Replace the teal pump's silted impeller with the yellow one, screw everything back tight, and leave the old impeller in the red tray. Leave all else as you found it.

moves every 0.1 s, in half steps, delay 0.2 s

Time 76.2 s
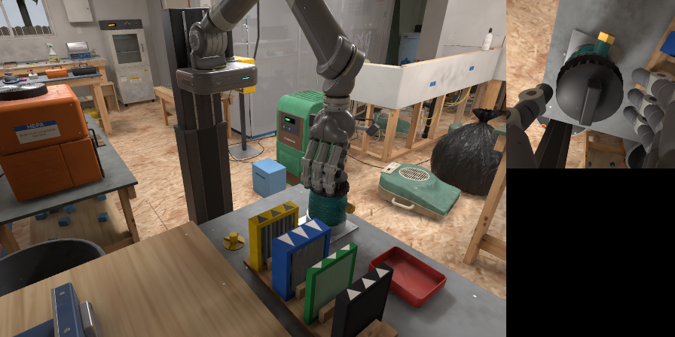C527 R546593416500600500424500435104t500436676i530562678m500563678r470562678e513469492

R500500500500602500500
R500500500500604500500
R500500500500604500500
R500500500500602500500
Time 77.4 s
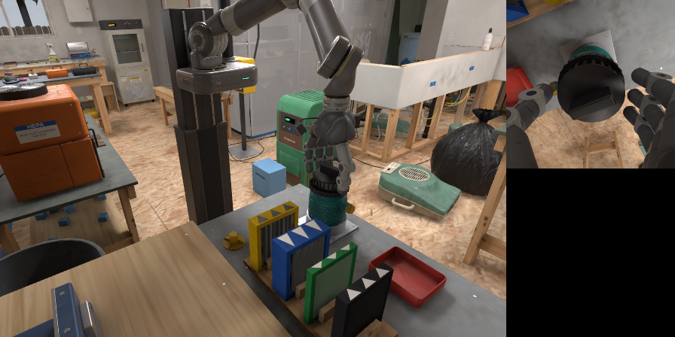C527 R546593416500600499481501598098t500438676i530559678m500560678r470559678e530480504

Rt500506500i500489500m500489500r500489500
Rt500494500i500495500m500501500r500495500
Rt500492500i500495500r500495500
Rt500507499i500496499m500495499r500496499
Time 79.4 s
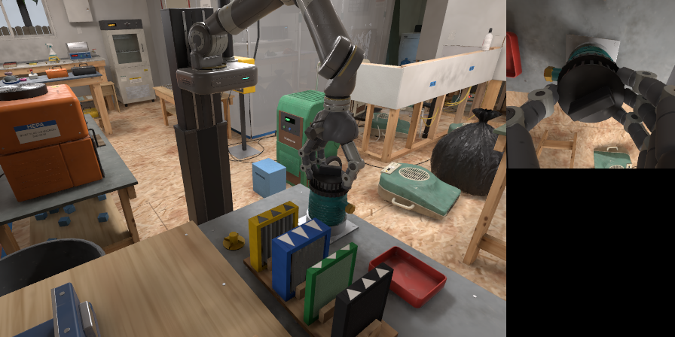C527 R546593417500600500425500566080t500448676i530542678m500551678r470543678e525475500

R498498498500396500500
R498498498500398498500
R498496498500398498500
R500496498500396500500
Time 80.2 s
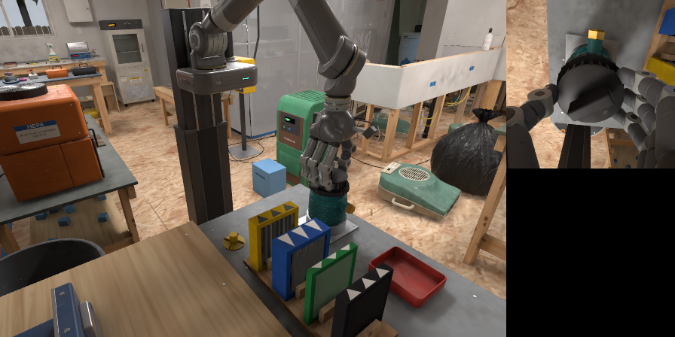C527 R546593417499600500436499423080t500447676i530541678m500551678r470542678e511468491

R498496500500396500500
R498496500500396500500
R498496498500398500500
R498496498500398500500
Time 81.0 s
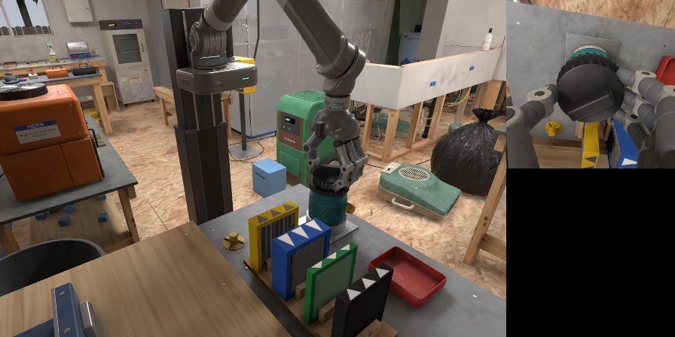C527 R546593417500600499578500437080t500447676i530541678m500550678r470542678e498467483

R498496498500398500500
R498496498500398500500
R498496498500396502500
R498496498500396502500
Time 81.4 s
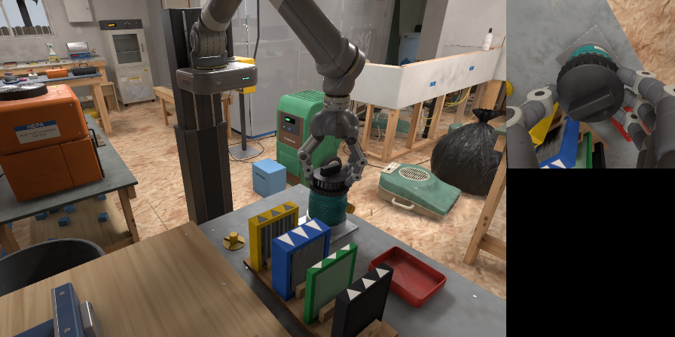C527 R546593417500600500599500511080t500447676i530541678m500551678r470542678e492468479

R498496498500398500500
R498496498500398500500
R498496498498396500500
R498494498498396500500
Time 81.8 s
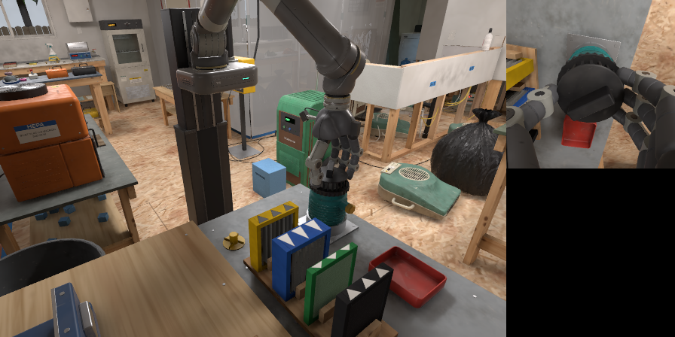C527 R546592417500600500562500578080t500447676i530541678m500551678r470542678e487470475

R498494498500400500500
R500492498500416502500
R500488498498434500500e482504492
R500492500498464500500
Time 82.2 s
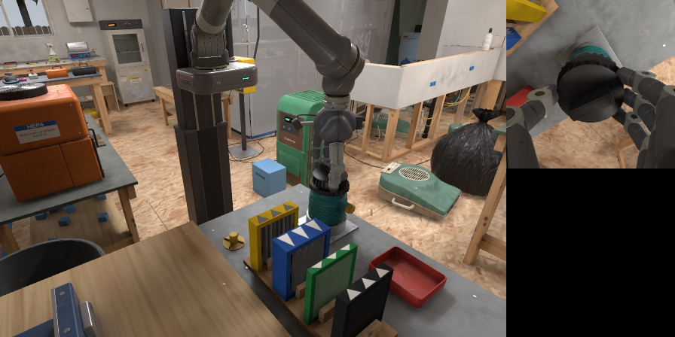C527 R546592417500600500490500600080t500447676i530541678m500551678r470542678e483472473

R498500502500490500500
R500500502
hold
R500500502500500500500
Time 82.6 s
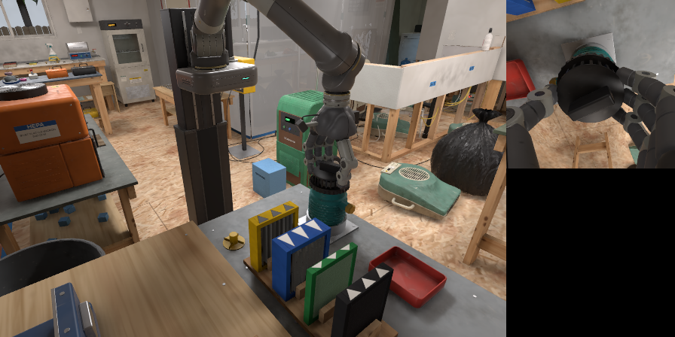C527 R546591416500600499467501595080t500447676i530541678m500550678r470542678e481472472

hold
R500492500
R500476500
R496462506500510500500
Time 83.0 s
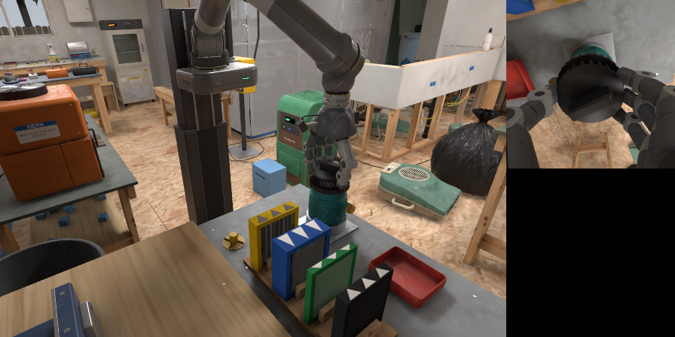C527 R546590416500600499467501595080t500447676i530541678m500550678r470542678e481472472

R492454518500528500500
R481460538502548500500
R469476559502562500500
R458494575500568500500
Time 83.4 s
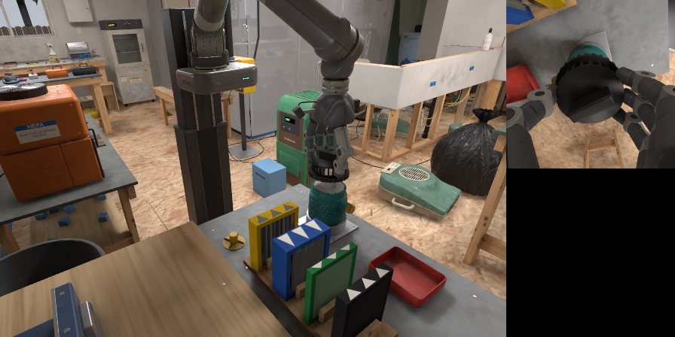C527 R544582421500600499487501599080t500447676i530540678m500550678r470542678e479463477

R454506581500570500500
R458520577502570500500
R465538563502572500500
R473556547502572502500
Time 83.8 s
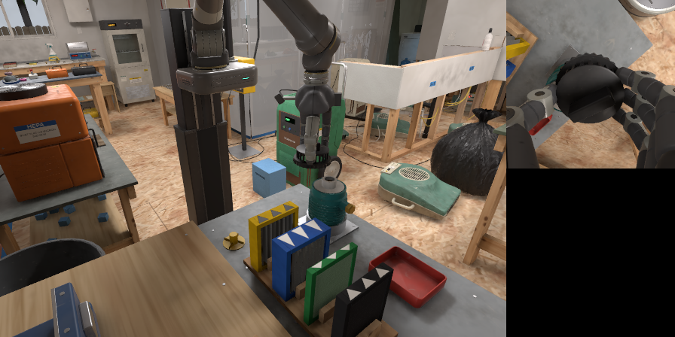C527 R535583438501600499539501592080t500447676i530540678m500550678r470542678e476451486

R481568536502570500500
R485578528502570500500
R490584518500570500500
R494592510500570500500
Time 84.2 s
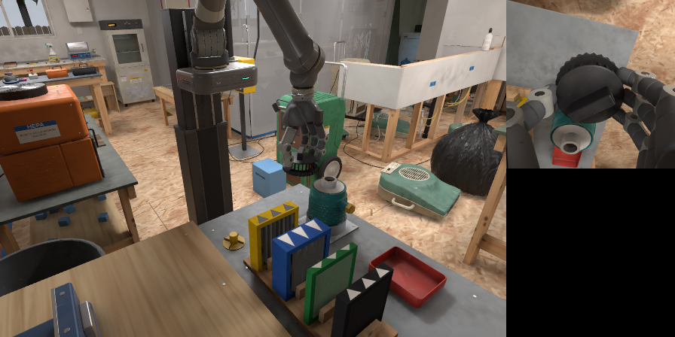C527 R530598446500600500582500558080t500447676i530540678m500550678r470542678e482452487

R498596504500570500500
R498586502500560500500
R500564502500542500500
R500542500498524500500
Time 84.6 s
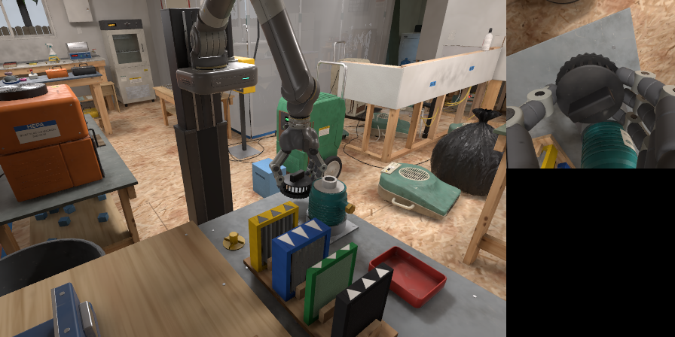C527 R529618448500600500599500510080t500447676i530540678m500550678r470542678e493464482

R500528500
R500518500
R500506500500500498500
Rt500532494i500486497m500480497
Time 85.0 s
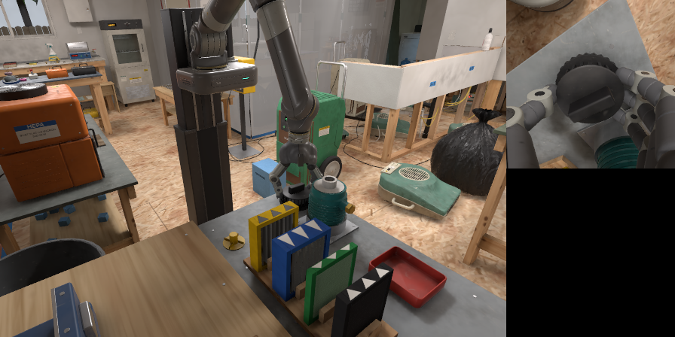C527 R529625448500600500600500500080t500447676i530540677m500550678r470541678e497469481

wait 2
Rt500527497i500491500m500483499r500489499
Rt500508503i500511503m500497503r500514504
Rt500485506i500544502m500519505r500551499
Rt500466502i500573486m500530502r500568489
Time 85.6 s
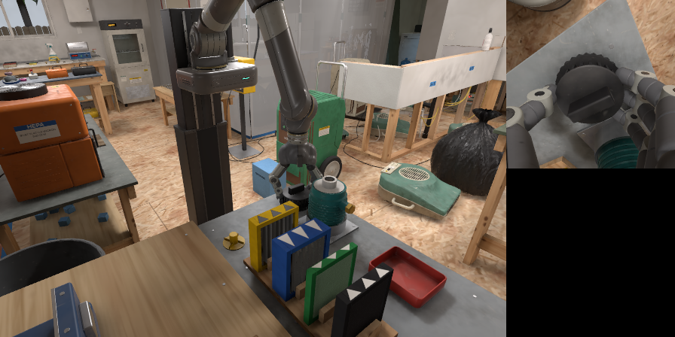C527 R529625448501600500600499499080t500447676i530540678m500550678r470542678e496469480

Rt500461498i500567480m500534498r500562481
R500500500t500471495i500538483r500540479
Ri500517489m500513497r500521485
Ri500509493
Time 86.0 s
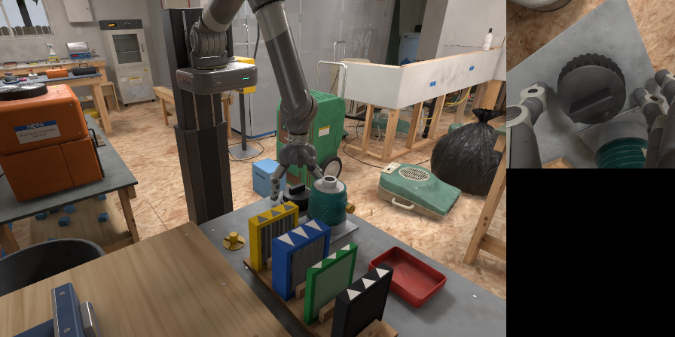C527 R530626448500600500600500499142t500417679i530610668m500582681r470610668e497469480

Ri500508494
R500492500i500506495
R500476500
R500456500498502500500t500508500i500501499m500492500
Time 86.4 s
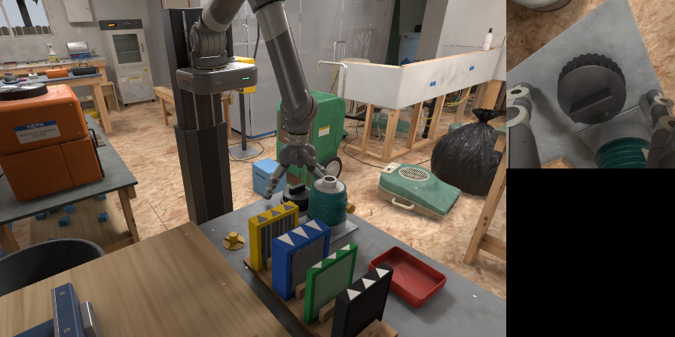C527 R529625448500600500600500499152t500408676i530623658m500590678r470624658e496469481

R502436498498508500500t500512500m500488500
R504422494494524498500t500511500
R508416486488544494500t500509499m500490499
R512422480486556492500t500508499m500490499
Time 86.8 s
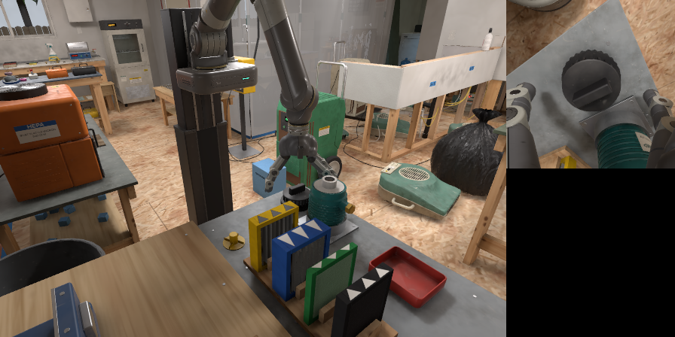C527 R530614447501600498600499494141t500416677i530625657m500581679r470624657e494459487

R513436478486560490500t500507499m500489499
R513450478484562488500t500507500m500489500
R513460478484562486500t500507500m500488500
R515464478486562482500t500507500m500487500
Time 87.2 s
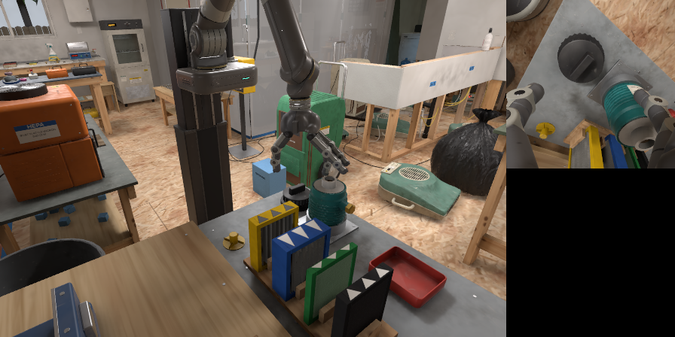C527 R532599442505599486588489454120t500425676i530625657m500568678r470624657e497448499

R513470478486562480500t500508500m500488500
R513472478487562478500t500509500m500488500
R512476480487560476500t500509500m500488500
R513476478487558474500t500509500m500488500
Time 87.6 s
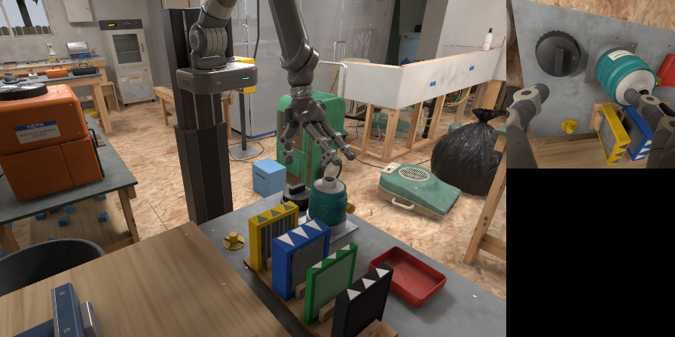C527 R535591437509596472554472420098t500433676i530625657m500554678r470624657e502444509

R513478478489558472500t500509500m500488500
R513480478491558470500t500510500m500489500
R513480478489556468500t500510500m500495500
R513480478489556466500t500510500m500495500
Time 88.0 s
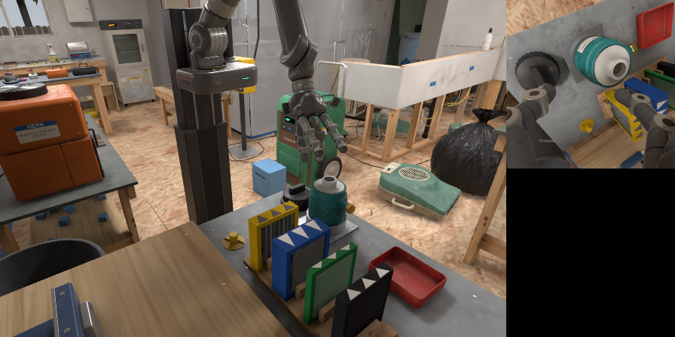C527 R538586432512590459506458409075t500442676i530625657m500540678r470624657e507444515

R513482478491554464500t500512500
R513484478491552462500t500512500
R513486478491552460500t500512500
R515488478493550456500t500506499i500498502m500489498r500499501
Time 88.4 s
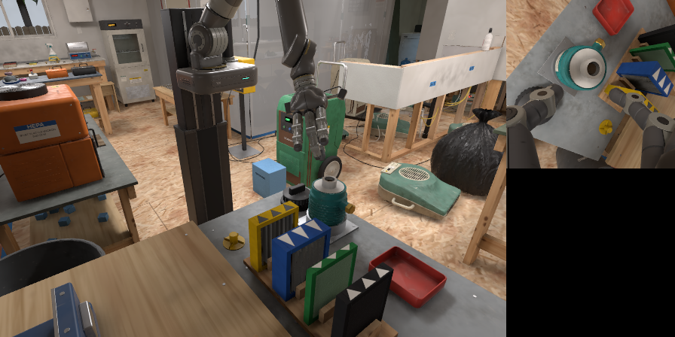C527 R541581427516583447457457421058t500454676i530625657m500535678r470624657e509444518

R515492478493548456500t500503500i500500501m500499500r500500499
R511500476493548454500t500506499i500499501m500493499r500499500
R513512478493546452500t500502500i500500499m500505501r500501499
R510524482495536460500r500505496
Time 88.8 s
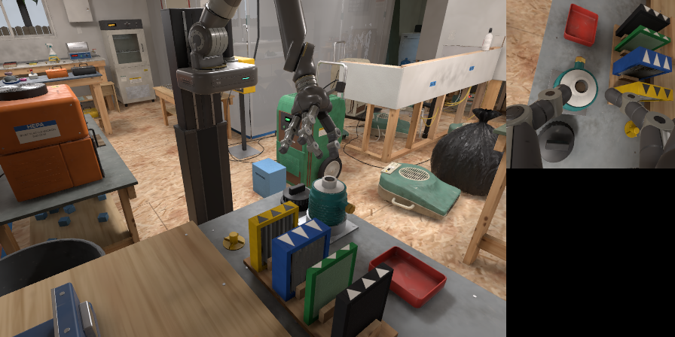C527 R544579422519574435419475448044t500462676i530625657m500529677r470623658e507445513

R506532490497520474500i500504496r500505496
R504528496498508488500i500503497
Ri500503497
Ri500503497
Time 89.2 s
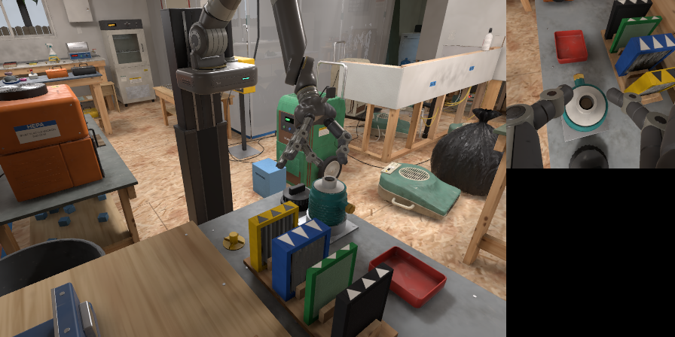C527 R546584418521567428405496469046t500464676i530620661m500533678r470625657e506450504

Ri500503497
Ri500503497
R500506500
R500516502i500506494
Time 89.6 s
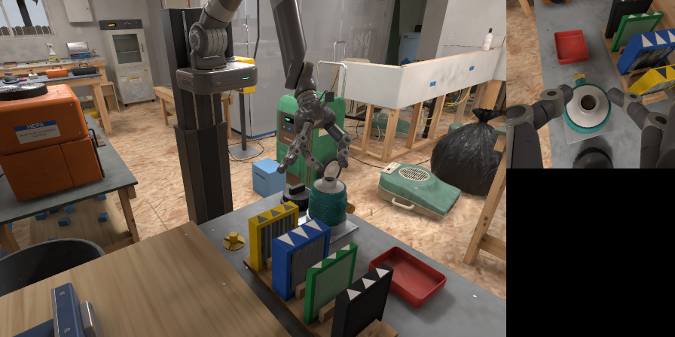C527 R546585418521566428405496469046t500464676i530619662m500533678r470623658e506451504

R500528502
R500542500
R500544500
R498534502
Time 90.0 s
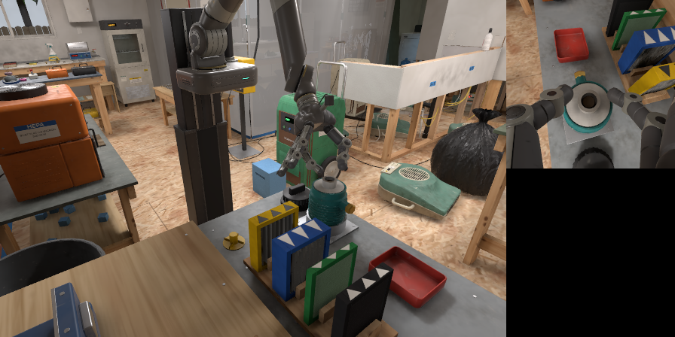C527 R546590419521566428405496469046t500464676i530618663m500533678r470623658e508455501

R498518502
hold
hold
R500500500t500504500m500496500
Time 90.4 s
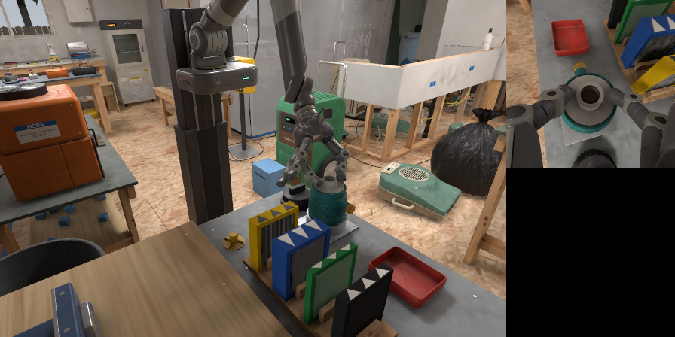C527 R546596419521566428405496469046t500464676i530619662m500533678r470623658e509458498

Rt500510500m500495500
Rt500504500m500495500
Rt500504500m500495500
Rt500504500m500495500
Rt500502500m500497499r500501499
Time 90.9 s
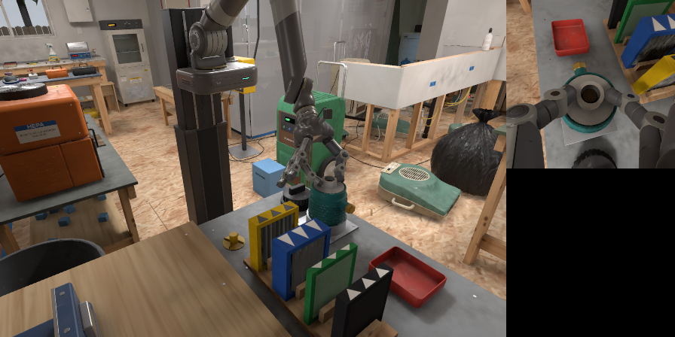C527 R546596419521566428405496469035t500470676i530619662m500529678r470623658e509458498

Rt500505499i500503497m500492498r500499501
Rt500508497i500499501m500487495r500495505
Rt500509497i500495504m500486495r500491507
Rt500510497i500494504m500486496r500491507
Ri500494504r500492506
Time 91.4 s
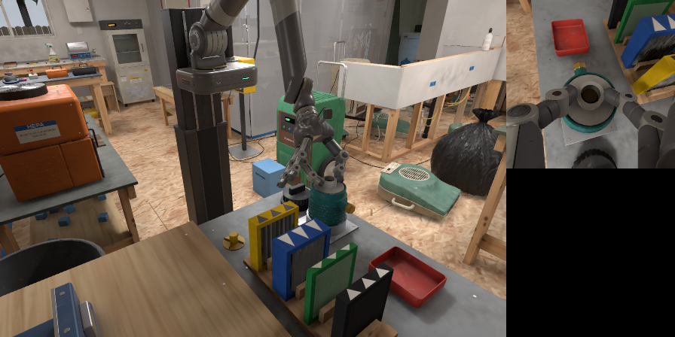C527 R546596419521566428405496469032t500471676i530617664m500526678r470620661e509458498

Ri500494504r500492505
Ri500492505m500486496r500492505
R500498500i500492505r500492505
R500488500r500492505
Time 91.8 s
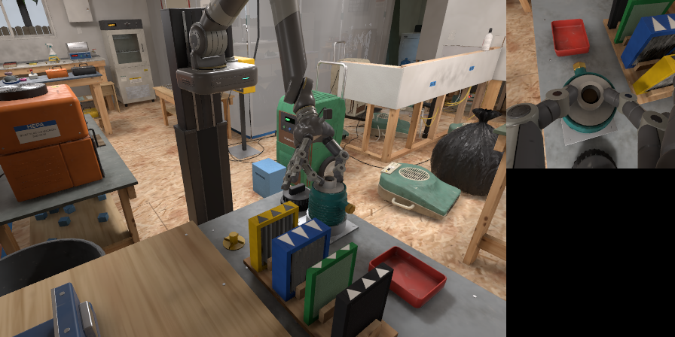C527 R546596419521566428405496469031t500472675i530610669m500526678r470609669e509458498

R500476500i500495502r500493504
R498462500502504500500
R490458504504510500500i500497502
R466464509506520500500i500495502r500498501
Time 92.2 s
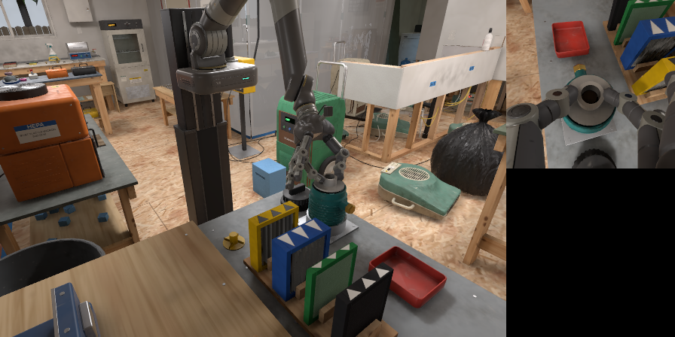C527 R546592419521567428405496469031t500472675i530601674m500526678r470601674e508455501

R438478513506530500500
R418502516506534502500i500498501r500498501
R408526518504532502500i500498501
R408540518502528502500
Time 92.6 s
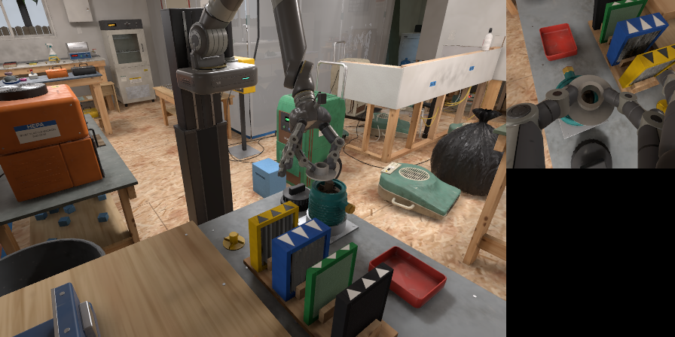C527 R536586421509569429401498486031t500472675i530596676m500526678r470599675e508449508

R410548518502526502500
R414554518500526502500
R418560518498528502500
R426568514498528502500
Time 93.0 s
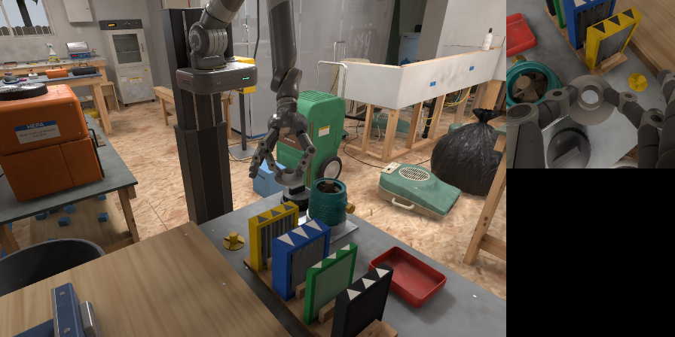C527 R516595425493571430400497507031t500472675i530595676m500526678r470598675e510454504

R434574512496528502500
R448584511494528502500
R462588509494526502500
R478576507496520502500
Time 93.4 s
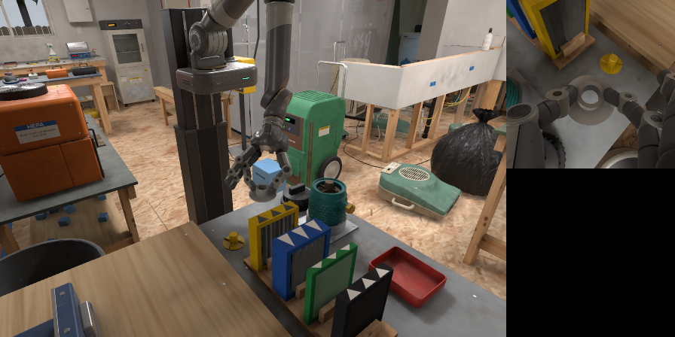C527 R499611428477569431404496528031t500472675i530595676m500526678r470598675e517469496

R490558504498514502500
R498540502498508502500
R500524500t500507498m500489497r500499500
R500512500t500503499m500496499
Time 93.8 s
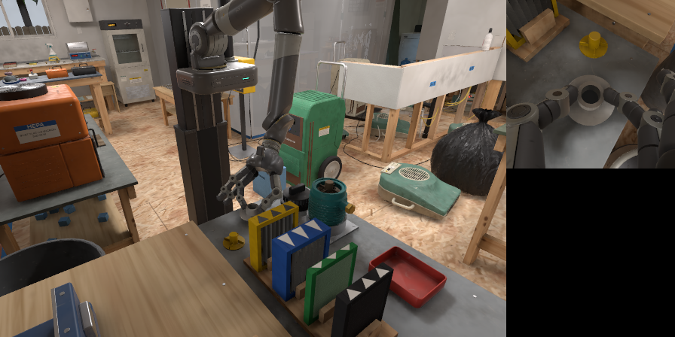C527 R495626430467567433409496541031t500472675i530595676m500526678r470598675e524484493

Rt500499500m500501500r500501500
Rt500498500m500502500r500501500
Rt500496500m500503500
Rt500495500m500504500
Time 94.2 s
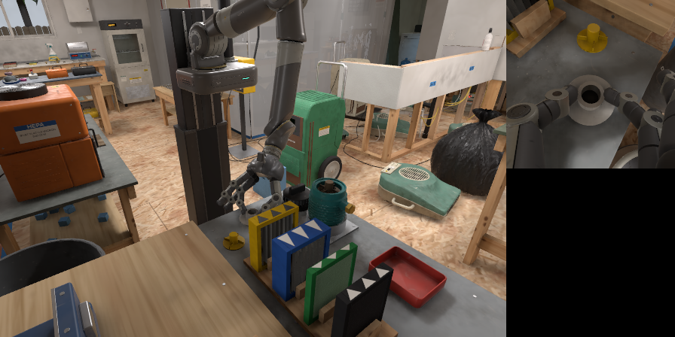C527 R495628430467566433409496542035t500470676i530595676m500528678r470598675e524485493

Rt500495500i500514492m500504500r500513492
Ri500517491r500519488
Ri500517490m500502500r500520487
Ri500516489r500514490
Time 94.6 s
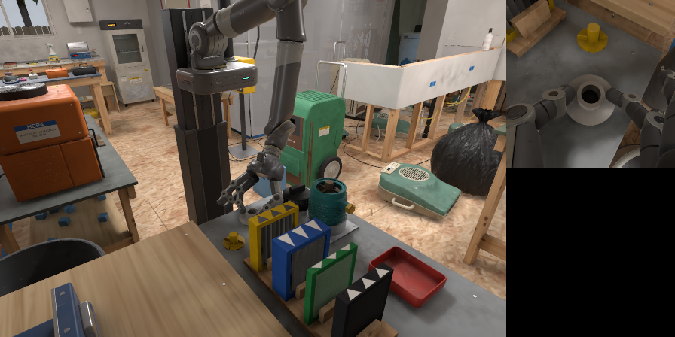C527 R495628430467566433409496541043t500466676i530605671m500532678r470607670e524485493

Ri500513490r500509492
Ri500511491r500506495
Rr500504496
Ri500503497
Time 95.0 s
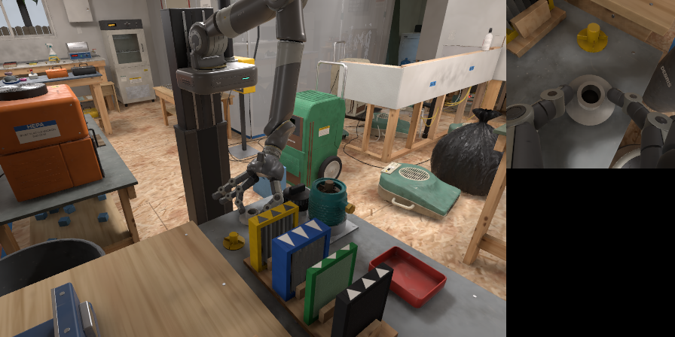C527 R495628430467566433409496541045t500465676i530621660m500533678r470620661e524485493

Rr500504496
R500496500r500505496
R500484500
R502468500r500504496
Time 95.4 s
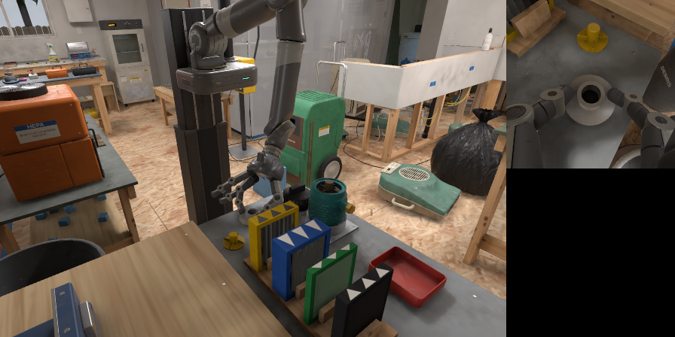C527 R495628430467566433409496541045t500465676i530624657m500533678r470621660e524485493

R506448498502494500500r500501499
R514434496506486500500t500504500m500496500
R534424491508480498500m500495500
R554420487508474498500t500504500
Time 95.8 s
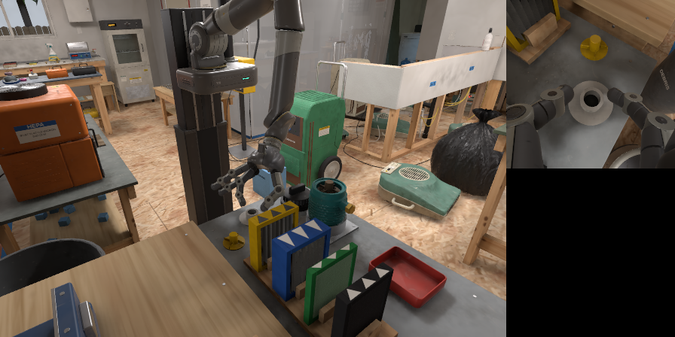C527 R497618429470568433407495536044t500465676i530624657m500533678r470625656e521474496

R572424486508472500500t500504500m500495500
R580432484508474500500t500501500m500498500r500499501
R586438480506474500500t500504499i500497503m500493498r500496503
R588444480504474498500t500501500i500501500m500498500r500499500
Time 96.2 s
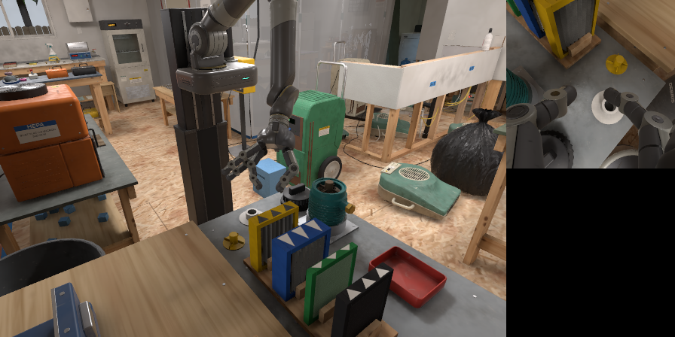C527 R512601426484572432402494517034t500470676i530624657m500527678r470625657e514458504

R590446480502472498500t500504499i500497503m500493498r500497502
R590450480502472500500t500500501i500501499m500500501r500503498
R590456480502472498500t500504500i500497502m500494499r500499501
R584468482500470498500t500500501i500502498m500504501r500502499
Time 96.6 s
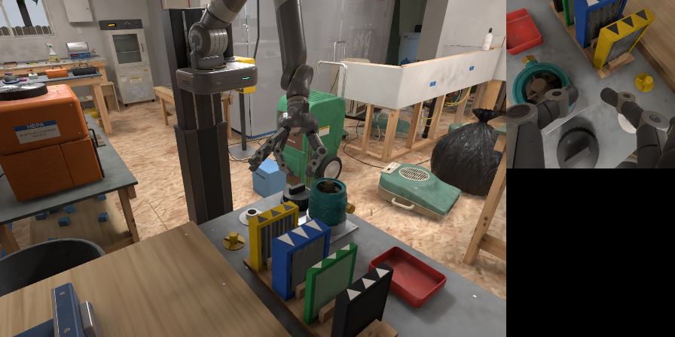C527 R532589421498574432400494496027t500472675i530623659m500522677r470623658e512451510

R558488485498476498500
R532506493500484498500r500505496
R514510496500492498500r500504497
Rr500502498
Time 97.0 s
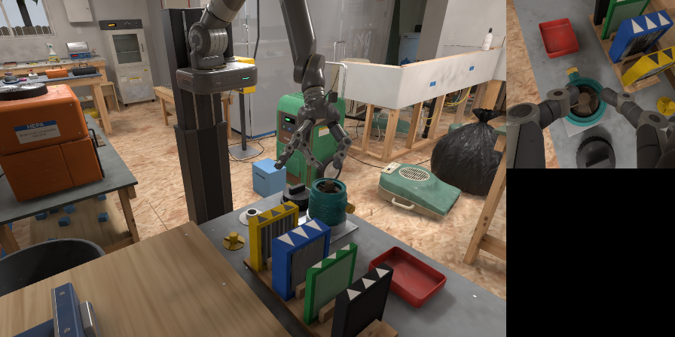C527 R546586418510574433402495479029t500472676i530624657m500525678r470623659e511451508

hold
R498500502
R498502500500500500500
R498512500
